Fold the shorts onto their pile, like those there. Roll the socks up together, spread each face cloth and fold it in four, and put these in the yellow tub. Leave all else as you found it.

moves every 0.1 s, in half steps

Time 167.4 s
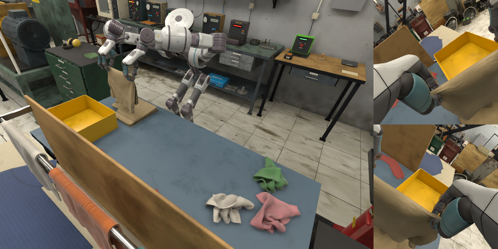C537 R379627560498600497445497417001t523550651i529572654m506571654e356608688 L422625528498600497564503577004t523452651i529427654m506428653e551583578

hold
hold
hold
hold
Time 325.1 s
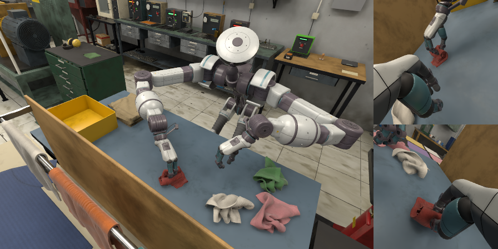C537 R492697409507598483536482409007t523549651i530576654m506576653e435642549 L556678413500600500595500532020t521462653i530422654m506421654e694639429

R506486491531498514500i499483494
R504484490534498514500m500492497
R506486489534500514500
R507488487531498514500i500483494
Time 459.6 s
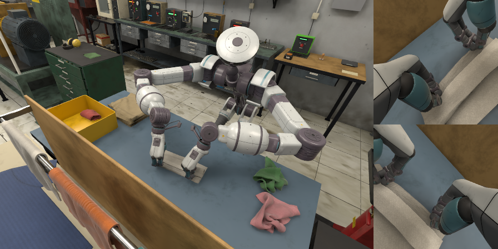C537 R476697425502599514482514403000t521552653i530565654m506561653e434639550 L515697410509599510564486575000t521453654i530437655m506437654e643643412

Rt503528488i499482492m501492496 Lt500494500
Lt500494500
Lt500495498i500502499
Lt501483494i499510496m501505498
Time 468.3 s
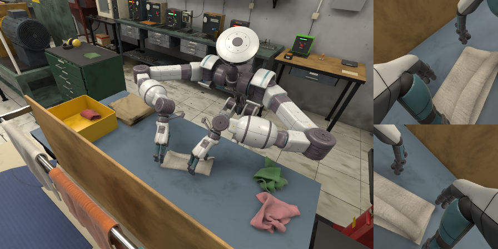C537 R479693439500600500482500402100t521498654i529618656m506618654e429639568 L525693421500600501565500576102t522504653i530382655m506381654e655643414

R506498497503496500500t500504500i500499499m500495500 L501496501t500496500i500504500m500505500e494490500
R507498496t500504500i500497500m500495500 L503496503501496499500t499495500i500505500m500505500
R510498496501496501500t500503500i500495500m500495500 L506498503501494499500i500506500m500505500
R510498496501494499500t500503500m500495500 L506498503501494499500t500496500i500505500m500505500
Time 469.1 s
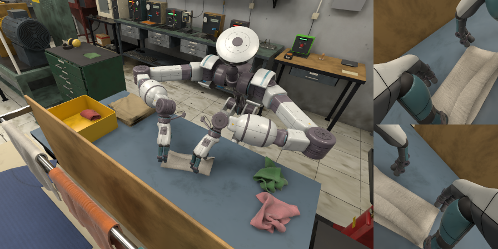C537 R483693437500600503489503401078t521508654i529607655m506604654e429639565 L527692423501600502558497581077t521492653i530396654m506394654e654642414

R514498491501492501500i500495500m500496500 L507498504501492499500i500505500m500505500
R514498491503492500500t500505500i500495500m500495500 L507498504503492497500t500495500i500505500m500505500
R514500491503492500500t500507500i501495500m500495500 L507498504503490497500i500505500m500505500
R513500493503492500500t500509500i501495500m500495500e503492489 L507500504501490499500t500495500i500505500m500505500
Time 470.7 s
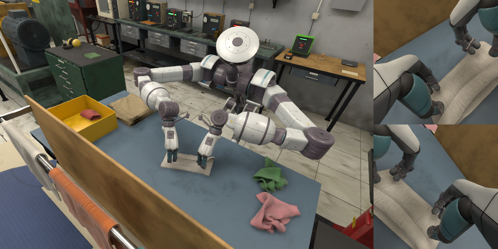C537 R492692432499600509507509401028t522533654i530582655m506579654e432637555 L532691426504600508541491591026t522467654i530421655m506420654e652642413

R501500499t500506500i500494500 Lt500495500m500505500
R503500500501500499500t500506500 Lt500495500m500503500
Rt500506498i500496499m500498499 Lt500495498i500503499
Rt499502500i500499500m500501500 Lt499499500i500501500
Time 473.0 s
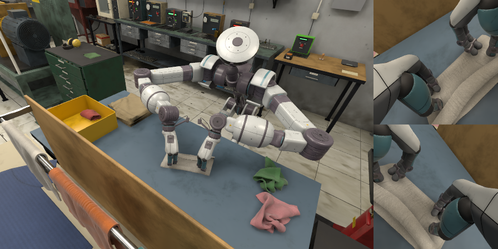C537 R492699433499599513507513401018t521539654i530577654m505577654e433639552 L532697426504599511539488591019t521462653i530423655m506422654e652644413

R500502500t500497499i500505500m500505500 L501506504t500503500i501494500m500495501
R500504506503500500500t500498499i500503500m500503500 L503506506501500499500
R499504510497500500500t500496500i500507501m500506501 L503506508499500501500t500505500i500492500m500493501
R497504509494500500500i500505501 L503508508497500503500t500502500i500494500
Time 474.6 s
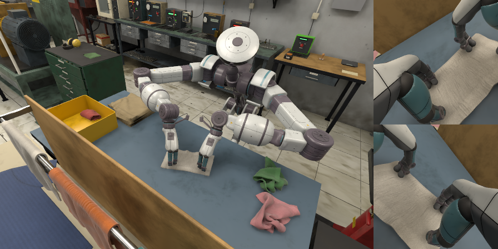C537 R492698437499599510508510401058t521521653i530599654m506599654e431640558 L534697430503600507540492591058t522479653i530400654m506401654e653644414

R497506506499500499500t500495500i500506501m499506501 L501506504t500505500i500494500m500493501
R497506506 L501508504i500495501
Ri500502500m500503500 L503508503501500499500i500497501
Rm500501500 Li500500501m500497501
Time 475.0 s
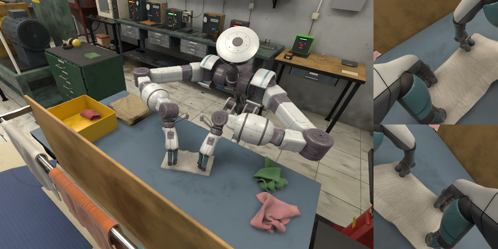C537 R492698438500600508508508401068t521516653i530605655m505605654e431640560 L534697431502600506540493592068t521484653i530395655m506396654e653645414

Ri500499500m500499501 Li500501500m500499501
Ri500498500m500498501 Li500502500m500500501
Rt500498500i500499500m500500501 Lt500502500i501500500m500498501
R499506501 Li500501500
R499506504t500498500m500501500 L501508501t500503500i500500499
R499506504t500497500i500502500m500502500 L501506504t500503500i500499500m499496501
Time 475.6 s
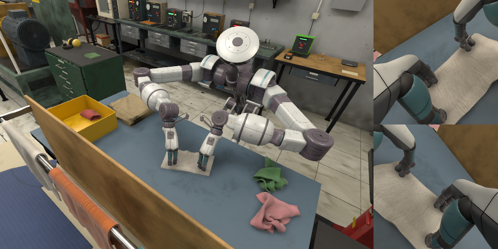C537 R492698438500600508508508401069t521515653i530604654m506604655e431640560 L535697431502600506540494591069t521486653i530396655m506396654e653644414

R499506504t501498500i500501500m500501500 L503506506t500502500m499497501
R499506507500500500500t501496500i500503500m501504500 L503508506t500504500i500497500m499495501
R499506507t500499500i500501500m501501500 L503508506501500499500t500502500i500499500m500497501
R499506507500500500500t500496500i500504500m500504500 L503508506500500500500t500504500i500496500m500495500
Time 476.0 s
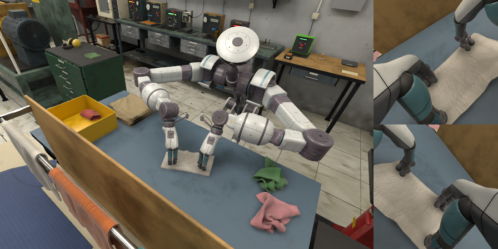C537 R492698440499600507508508401076t521511653i530607654m506608655e430641561 L535697433502600505540494591077t521489653i530393655m506392655e653645413

R499506504500500500500t500498500i500501500m500501500 L503508506t500501500i500499500m500497500
R499508507496500499500t500495500i500505500m500504500 L503510506499500501500t500504500i500496500m500495500e503498500
R499510507490500499500t500496500i500505500m500505500e495508523 L503512506494500503500t500504500i500495500m500495500
R497510509487500499500i500505500e495506526 L503512506492500503500
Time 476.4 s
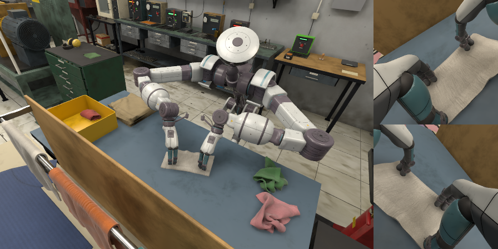C537 R492699441500600504508504400084t521507653i530611654m506611654e429642565 L535698434501600502540498592084t521493653i530389655m506388654e653644414

R499510504490500499500t500498500 L501512504494500503500
hold
Rt500501500 L500508500500500500500t500499500i500499500
Ri500496500m500497500 L500508497i500504500m500504500
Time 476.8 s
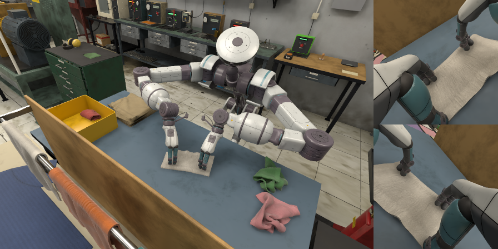C537 R492700441500600499508499400087t521506653i530613654m506613654e429643567 L536698434499600498540502592088t521494653i530387655m506386654e653645414

R499504496t500506500m500498500 L499508496t500494500i500503500m500502500
R500504494t501516500i500490501m500494500 Lt501484500i500509500m500505500
R500504494t501526498i500484500m500491500 L499506496t502474498i500516500m500509500
R499504496t501526497i500481499m500489499 L499506496t502472497i500519500m500511500
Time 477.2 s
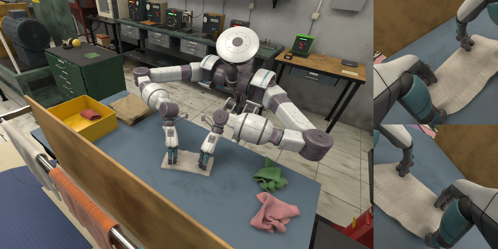C537 R492699440500600499508499400064t522521653i530603655m506607654e429643567 L535698433499600498540503592065t522479653i530396655m506391654e653645414

R499506496t501516497m500490499 L499508496t501482497i500514499m500511499
R499506496t500504499i500494499m500495500 L499508496t500495499i500506499m500506500
R499504496t499493501i500500501m500497501 L499506496t499508502i500501500m500504501
R499504496t499483503i500507501m500501502 L499506496t498518503i500494501m500500502
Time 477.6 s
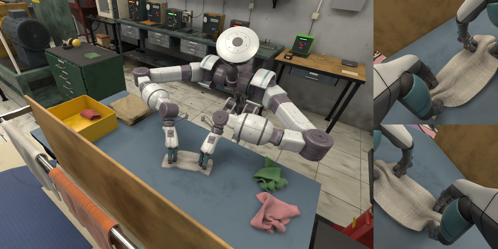C537 R492700440500600499508499400041t522534651i530592654m506598653e429643566 L535698432499600498540502592040t523466651i530408654m506402653e653645414

R500504494t499488502i500503501m500497501 L499506496t499513502i500497501m500504501
R500504494503500500500t500490501i500505500m500500501 L499506496504500499500t499513501i500494501m500500501
R499504493t500498500i500501500m499498500 L497506494t500506500i500498500m500502500
R499504493504500501500t500497500i500505500m499502500 L497506494504500499500t500508500i500495500m500499501
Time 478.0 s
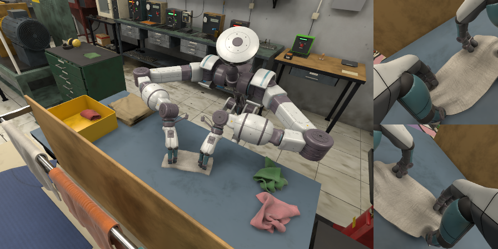C537 R492699439500600499508499400056t521520653i530596655m506596654e429642565 L535698432499600499540501592058t521482653i530404655m506404654e653645414

R500504494t500499500i500502500m500501500 L497506494504500499500t500503500i500498500m500499501
R500504494506500500500t500500501i500502500m500502501 L497506494506500497500t500498500i500498500
R499504493t500501500 L497506494506500497500i500501500m500500501
R499504493 L497506494t501492500i500504500m500501500
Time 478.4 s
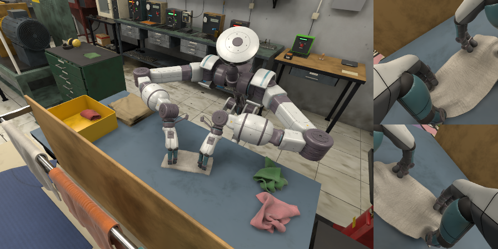C537 R492699438500600502508502400057t521519654i530597654m506596654e430642563 L534698431500600501540499592058t521483653i530403655m506405654e653645413

R499504496503500500500 L499506496504500499500t501489499i500507499m500503499
Ri501500500 Lt500492499m500502500
Ri501500500 Lm500502501
Ri500500501 Lt499500500i500501500
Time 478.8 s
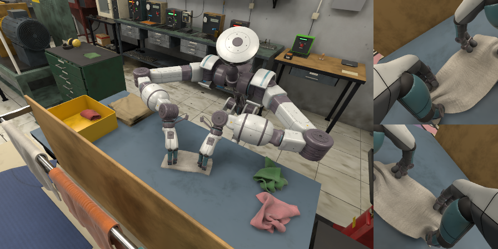C537 R492699437500600502508502400056t521520653i530597654m506596654e430642562 L534698430501600502540498592045t522474652i530409654m506408654e653645413

R500504500 Lm500502501
Rt500497500i500502500m500504500 L501508501500500500500m500501500
R500506503497500500500m500505500 L503508503499500501500t500503500i500498500m500498500
R500508506t500498500i500502499 L503508506497500500500i500497501
R499506507497500500500t500497500i500504500m501505501 L503508506497500500500t500507501i500494501m500493501
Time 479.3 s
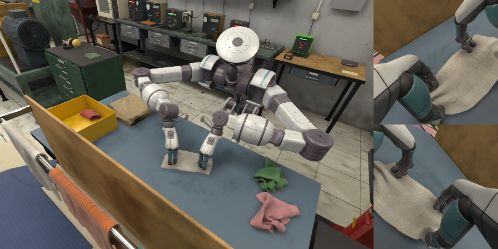C537 R492699438500600501508501400062t521518653i530599655m506600654e430642563 L534698431500600500540500592048t521476653i530408654m506409654e653645414

R497506506 L503508506t500503501i500497501m500496501
R499506504t500496500i499505500m501506500 L503508506t500505500i500494500m500493501
R499506504500500500500t500498500i499503500m500504500 L501508504t500501500i500497500m500496501
R500506506t500496500i499505500m500506500 L503508503t500505500i501494500m500493501
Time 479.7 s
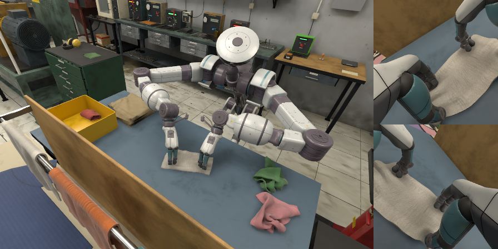C537 R492699439500600500508500400069t521514653i530603655m506604654e429643565 L535698432500600499540501592057t521481653i530403655m506404654e653645414

Rm500504500 L503506503t500502500i501496500m500495501
R499504504t500495500i500506500m500505500 L501506504t501506500i500493500m500492501
R499504504t500497500i501504499 L501508504t501502500i500496500m500494501
R499504504t500495500i501506499m499505500 L501508504t500504500i500494500m500492500
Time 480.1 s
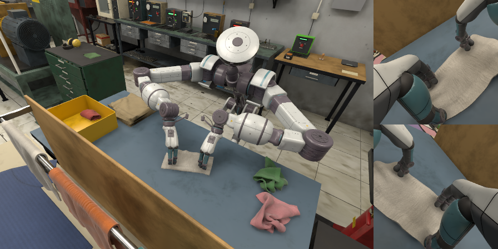C537 R492699440500600499508499400079t521510653i529609654m506610654e429643566 L535698433500600499540501592068t522486653i530397654m506398654e653645414

R499504504t500497500 L503506503t500502500i500496500
R499504504504500499500t500496500i500505500m499505500 L503506503504500499500t500505500i500493500m500491500
R499502504506500500500i500502501 L503504503507500499500i500496500m500494501
R497500503508500500500t500495500i500504501m500505501 L501504504508500497500t500505500i500494500m500493501
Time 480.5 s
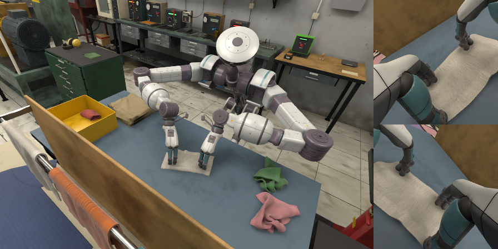C537 R492699441500600501508501400089t521506653i530615654m505614654e429643566 L536698434500600500540500592079t521490653i530391655m506390654e653645414

L500504503508500497500t500507500i500492500m500491501
R497502500506502500500t500498500 L500504500t500507500i500491499m500490500
R500504500i500499500m501500500 Li500493499m500492500
R500504500503500500500m500499500 Lm500495500
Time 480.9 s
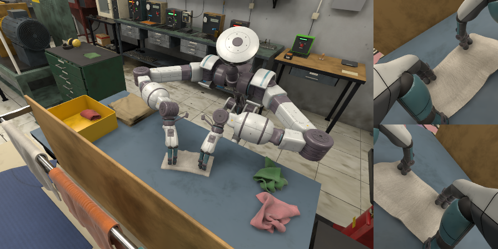C537 R491699442500600503507503400095t521502653i530617655m506618655e429642565 L536697435501600502540498592095t521497653i530382654m506382654e653645414

Ri500498500m500498500 Li500499500m500498500
Ri500498500m500498500 Li500501501m500500501
Ri500498500m500497500 Li500502501m500501501
R496504496i500498500 L496506496i500503501m500502501e494494500
R491504494501504499500i500498500m500497500 L490506490503502497500i500504500m500503500
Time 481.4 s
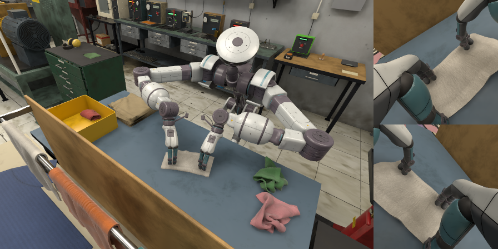C537 R491699441500600504508504400092t521502653i530614655m506615654e429642565 L536697434501600502540498592095t521498653i530383655m506383655e653645414

R484504490501506499500 L483506483504506499500i500504500
R476506487501508501500 L476508476503508500500m500502501
R472504483501508501500e501494493 L471508472503508500500i500501500m500501501
R470504482501510501500e501492493 L469508469503508500500
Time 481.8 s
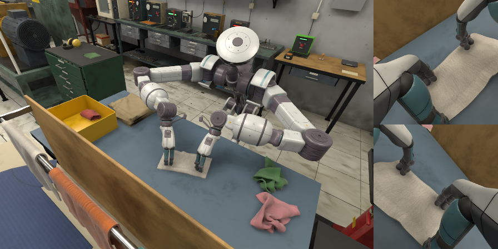C537 R487699439500600504502504400091t521502653i530613655m506613654e429641565 L531697430501600503544497590091t521498653i530387655m505387655e652644413

R470504482501510499500m500500501 L467508468503510500500
R470504482501510499500 L467508465503510500500
R470504482500510500500 L467508465501510499500e486498497
R470504482501510501500m500501500 L467508468503510500500i500499500e489496497
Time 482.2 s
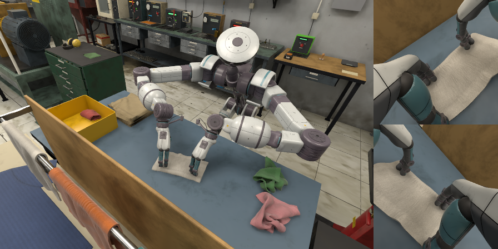C537 R481699436500600503496504400090t521502653i530613655m506613655e430641564 L524697423502600502550497586090t521498653i530387655m505387655e649644413

R472506483501508501500 L470508471503510500500m501497500
R474504483500508500500 L473508473503508500500
R480504486500506500500 L479508479503506500500i500499500
R484504490m500501500 L484508485503504500500
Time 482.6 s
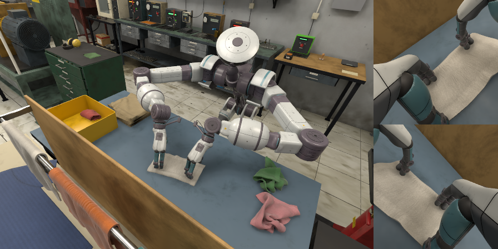C537 R477699433500600503491504400091t521502653i530613655m506613655e430641563 L520697418502600503554497584091t521498653i530387655m506386654e646644412

R491504494503502500500i500501500 L491508492i500499500
Lm500498501
Rm499501500 Li500499500
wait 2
R499500499 L499502499t500499500m500499500
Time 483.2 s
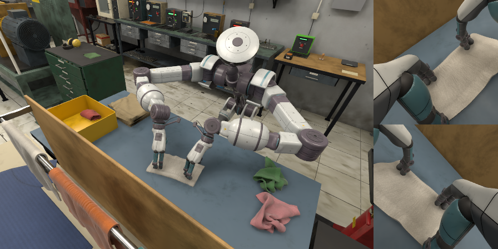C537 R476699433500600504491504401091t521502653i530614655m505614654e430641562 L519697418501600502555497584091t521498653i530386655m506386655e646644412

R499494499t500501500i500499500m500499500 L499496499i500501500m500501500
R497486500t501504500i500498500 L499488499t500497500i500502500
R499480501t500501500i500499500 L500482500t500499500i500501500
R500482500t500502500i500499500m500499500 L501484501t500499500
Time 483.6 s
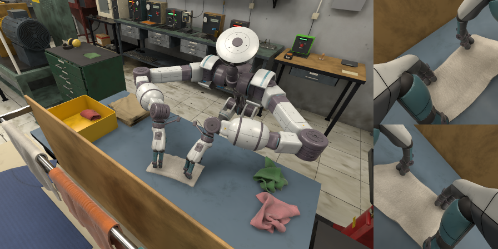C537 R476697433500600504491505401088t521504653i530612655m505613654e430640562 L519696418502600503555496584089t521496653i530388655m506387655e646643412

R501490501t500506500i500495500m500497500 L501490501t500494500i500504500m500503500
R501498501500502500500t500503500i500497500e499492504 L501498501t500499500i500501500m500501500
R501500504497502500500t500504500i500498500 L500500503497500500500t500497500i500503500m500504500
R503500506t500511500i500493500m500495500 L503500506t500498500m500501500
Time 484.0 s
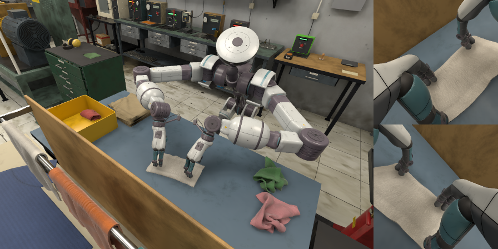C537 R476695433500600504490504401081t521508653i530609655m505611654e430639563 L519694418502600503555497584084t522493653i530390655m506389655e646643412

R504500507497502500500t500502500i500497500m500497500 L506500508499498501500t500491500i500506500m500503500
R506500508497502500500t500499500i500499500m500499500 L507500507499496501500t500499500i500502500
R506500508496502501500t500503500i500497500m500498500 L506500508497496503500t500497500i500504500m500505500
R507502510496502501500t500501500i500498500m500499500 L507500510496498501500i500503500m500505500
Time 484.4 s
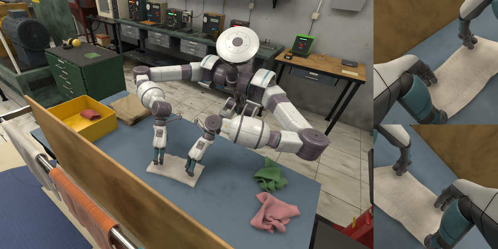C537 R477695435500600502488502401073t521513653i530605655m505608654e429640565 L520694419500600501553499585075t522489653i529394655m506393655e647643412

R506500511496504501500t500502500i500496500m500495500 L507500513496498501500t500496500i500505500m500505500
R507502513497504500500t500501500m500495500 L509502511496498501500t500499500i500501500m500501500e506494500
R507500513496504499500t500503500i500496500m500495500 L509500511496496501500t500493500i500505500m500503500
R507502513494502500500t500499500i500499500m500499500 L509500511496496501500t499500500i500501500m500502500
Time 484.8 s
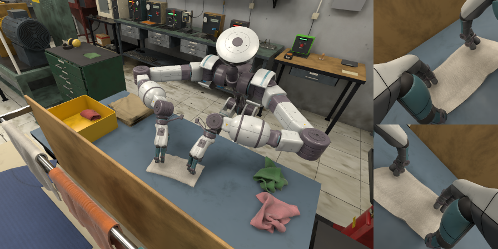C537 R479695437500600499486499401066t521515653i530601655m506602654e429640567 L522694422499600498552502585067t522485653i529398655m506397655e648642412

R506500511496502501500t500506500i500496500m500498500 L507502513497496503500t500498500i500504500m500505500
R507502510496504501500t500501500i500499500 L507502513497498503500t500497500i500504500m499505500
R507500510t500503500i500496500m500495500 L507500510497498503500t500494500m500502500
R506500511496502501500t500503500i500496500m500495500 L509500508496498501500t500501500i500501500m500501500
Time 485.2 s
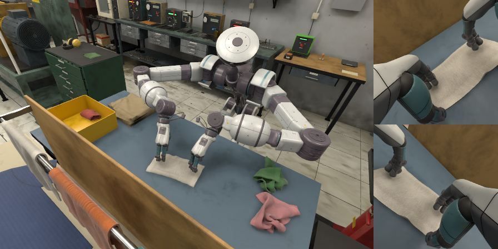C537 R480695438499600496484496401061t521518653i530598655m506600654e428641570 L523694424497600496550505586059t521482653i529403655m506402655e649643413

R506500511496502501500t500504500i500495500m500495500 L507502510497496500500t500499500i500503500m500504500
R504502510t500504500m500495500 L507502510497496500500t500496500i500504500m500505500
R504502507497502500500t500503500i500497500m500498500 L504502507i500505500m500505500
R503500506497502500500t501513498i500491499m500496499 L504500504499500501500t500496500i500504500m500504500
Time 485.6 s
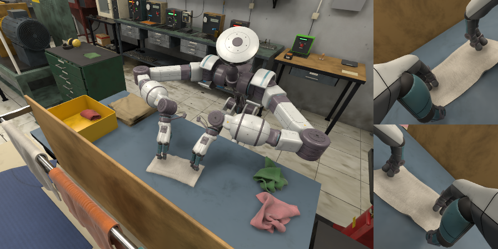C537 R481695441498600493483493402050t522523653i530593655m506593654e428642572 L525694426497600494548507587050t521478653i529407655m506407655e649644413

R504500504t500501500i500497500m500497500 L503500503499500501500t500497500m500502500
R503502503t500499500m500500501 L501502504t501489498i500508499m500504499
R501506501t500502500i500498500m500499500 L500506503t500498500i501502500m500502500
R500512500t499500500i500501500e500500500 L500512500t500497500i500503500m500502500
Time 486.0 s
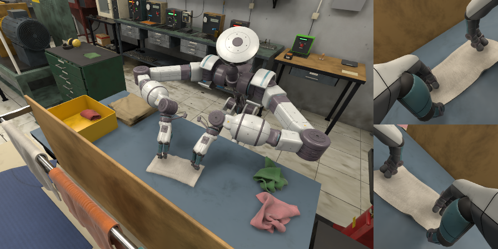C537 R481696441498600492482492402043t522526653i530588655m506592655e428643572 L525695426496600493548508587038t522470653i530414654m506411654e649644413

R500516500t500501500i500499500e500502500 L500516500t499502500i500498500
R500518500i500501500m500498500e500504500 L500520500t499501500
R500520500 L500518500
R499516499 L499514499
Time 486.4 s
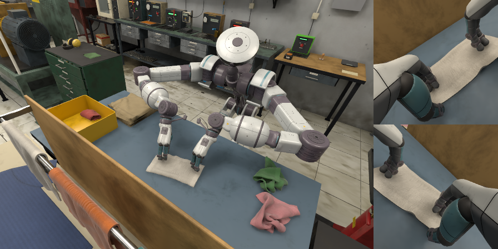C537 R482699441498600492482492402041t522527653i530588655m506589654e428644572 L525698426496600493548508587040t521472653i530412654m506411654e649646413

R499510499 L500510500
R500506500
L500508500500500500500i500499500
Ri500501500 Li500499501m500499501
Rt500499501m500500501 Lt501501501
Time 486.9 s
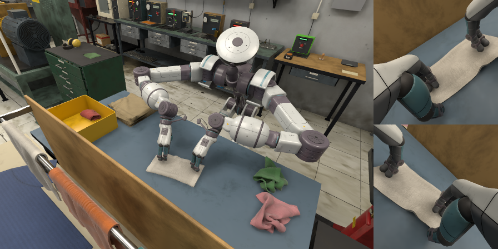C537 R482700441498600492482492402041t521528653i530588654m506589654e428644572 L525698426496600493548508587040t521472653i530412655m506411654e649646413

Li501499501
R500506500500500500500t500501500i500498500m500498500 L500510500500500500500t501500500i500501500m499500500
R499508501497500500500t500503500 L501512501496500501500t500499500m500502500
R499508504t501508498i500495499m500497499 L501512504493500504500t500497500i500504500m500503500
R500510506t501516497i500491498m500495499 L503514506i500504500m500501500e501502501
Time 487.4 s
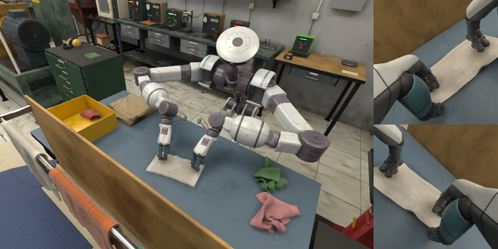C537 R482700442498600491482490402036t522530653i530586654m506587654e428645573 L525698427494599490548511587037t521471653i530413655m506413655e649647413

R500508503t502523494i500486497m500492498 L503514503496498501500t501490498i500508498m500503499
R500506503500502500500t502523493i500485496m500491498 L503514503t502483496i500512497m500506498
R499506504t501517495i500488497m500493499 L503514503t503475493i500516495m500509497
R500506506500500500500t500508498m500494499 L503510503t503479494i500514496m500508498
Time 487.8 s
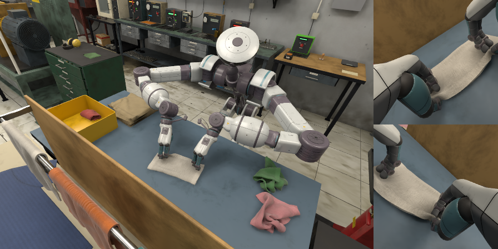C537 R482700442498599490482490402005t524551648i530574651m506579652e428645574 L526699428494599489547513587017t522457650i530423653m506418653e649647413

R499506507i500492498 L504508504499500501500t502486495i500511497m500506499
R499506507497500500500t500506498i500492498m501495499 L503506506497500500500t501490497m500504500
R499506507 L503506506497500500500t501489496i499511497m500504500
R500506508t499506498i500492498 L504508507497500500500t501489497m500504500
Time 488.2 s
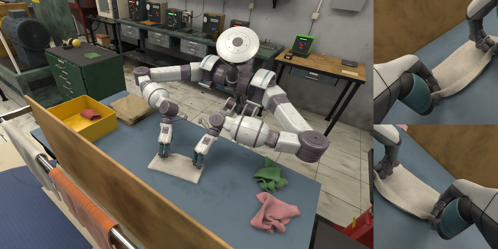C537 R482700444498599488482488402004t524551649i530574652m506576652e427646576 L526699428493599487547515587003t523449649i530427652m506425652e649647413

R500506508500500500500t500511496i499488497m500494499 L506508506499500501500t501488495i500513496m500505499
R500506508497500500500t500512496 L506508506499500501500t501489496
Rm500494499 L504508504497500500500t501490497i500512497m500503500
R499508504t500511497 L501508504t500492498i499510497
